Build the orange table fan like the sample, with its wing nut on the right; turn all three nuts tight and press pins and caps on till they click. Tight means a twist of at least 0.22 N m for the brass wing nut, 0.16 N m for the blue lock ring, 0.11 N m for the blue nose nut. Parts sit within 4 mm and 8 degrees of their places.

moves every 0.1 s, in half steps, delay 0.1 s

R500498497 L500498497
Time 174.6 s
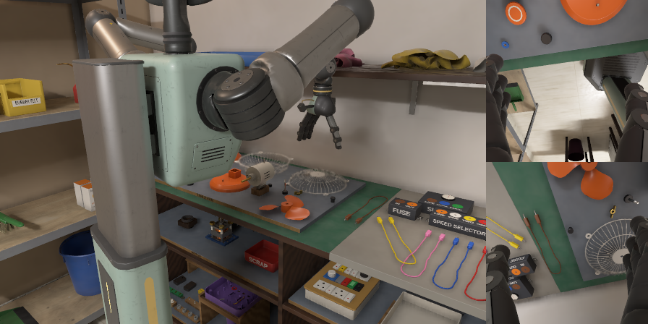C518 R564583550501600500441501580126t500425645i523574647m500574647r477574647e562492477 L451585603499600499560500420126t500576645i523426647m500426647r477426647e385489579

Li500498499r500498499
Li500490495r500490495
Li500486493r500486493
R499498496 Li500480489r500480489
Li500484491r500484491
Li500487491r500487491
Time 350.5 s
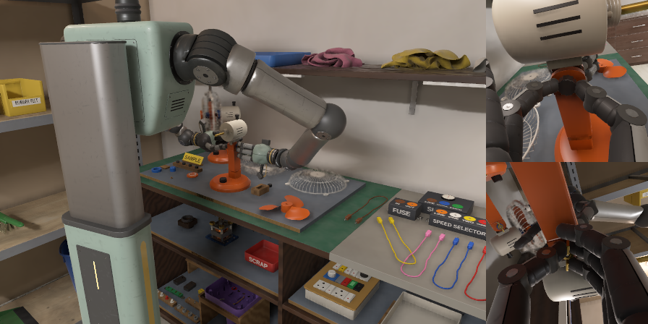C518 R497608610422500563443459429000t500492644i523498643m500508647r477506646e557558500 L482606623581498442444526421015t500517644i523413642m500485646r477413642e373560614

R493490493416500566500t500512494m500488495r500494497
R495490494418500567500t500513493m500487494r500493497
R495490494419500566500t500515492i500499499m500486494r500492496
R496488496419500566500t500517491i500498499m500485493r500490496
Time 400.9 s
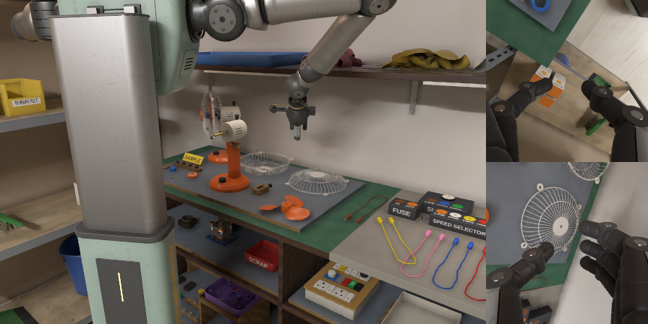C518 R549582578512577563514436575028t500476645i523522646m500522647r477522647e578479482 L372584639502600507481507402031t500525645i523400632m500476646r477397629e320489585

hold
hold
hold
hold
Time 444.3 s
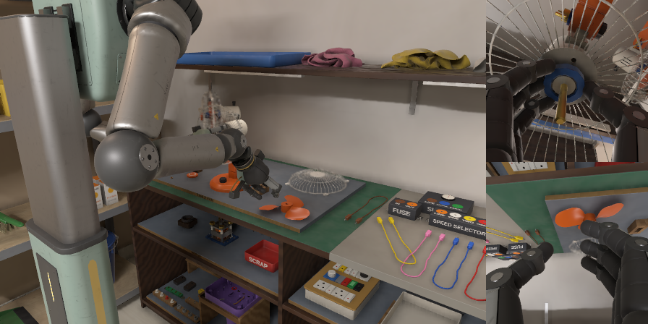C518 R518608504542576549424500565029t500476645i523523647m500522647r477523647e454549395 L478590605565499576424509565039t500526644i523479645m500469647r477480645e365568567

L500498500566500584500e501498504
L501498501566500584500
L501498501564500582500e504498502
L503498500566500584500e502504493
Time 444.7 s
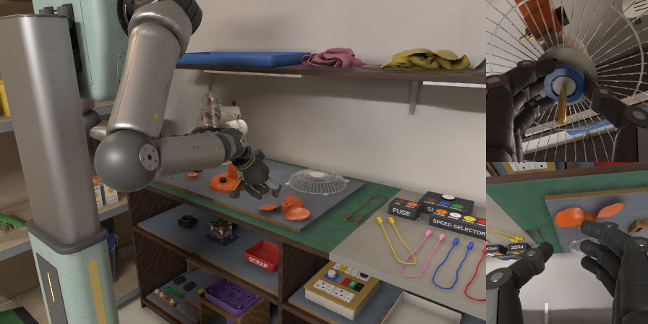C518 R518608504542576549424500565029t500476645i523523647m500522647r477523647e454548395 L478589605564502576442436551039t500526644i523479645m500469647r477480645e365568568

L501498499566500584500
L501498499560500578500
L503500500539500548500
L500500500515500519500
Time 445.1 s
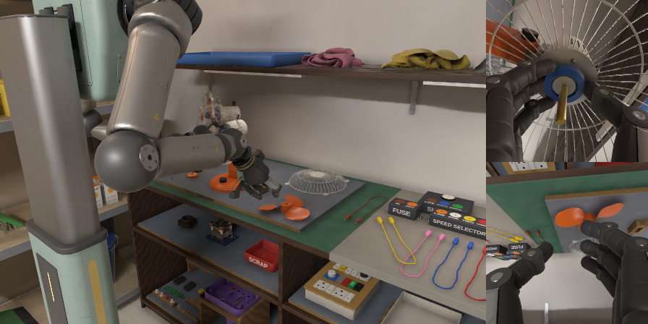C518 R518608504542576549424500565029t500476645i523523647m500522647r477523647e454549395 L479589605563504578486402516039t500526644i523479645m500469647r477481645e367568568

hold
hold
Lt500483495i500507498m500518496r500505499
Lt500494498i500502499m500506499r500502499
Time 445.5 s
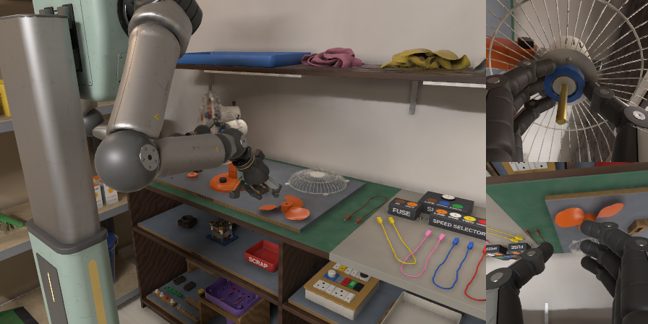C518 R518608504542576549424500565029t500476645i523523647m500522647r477523647e454549395 L479589605563504578494401509039t500526644i523479645m500469647r477481645e367568569

Lt500501500i500499500m500499500r500499500
hold
Li500499500m500499500r500499500
Lt500501500i500499500m500499500r500498500
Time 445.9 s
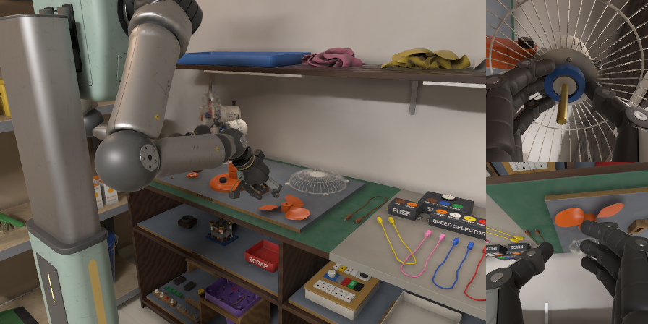C518 R518608504542576549424500565029t500476645i523523647m500522647r477523647e454549395 L479589605563504578494401509043t500528645i523478645m500468647r477480645e367568569

Lt500502500i500496500m500497500r500496500
Lt500507500i500489501m500493500r500488501
Lt500511500i500484501m500492500r500483501
Li500488501m500495500r500487501
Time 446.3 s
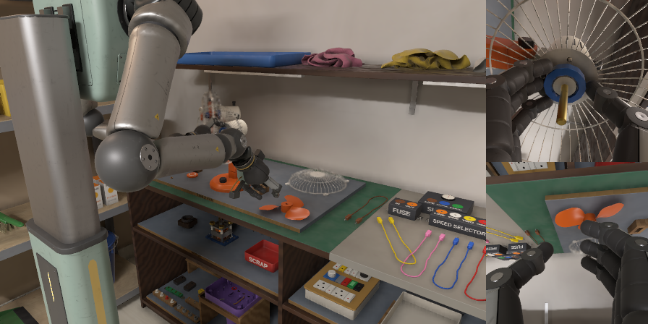C518 R518608504542576549424500565029t500476645i523523647m500522647r477523647e454549395 L479589605563504578494401509050t500531645i523472646m500464647r477473645e367568569

Lt500505500i500494500m500499499r500493500
Lt500503500i500499500m500502499r500499500
L499498499496500493500m500503500
L497500500471502462500t500501500m500503500
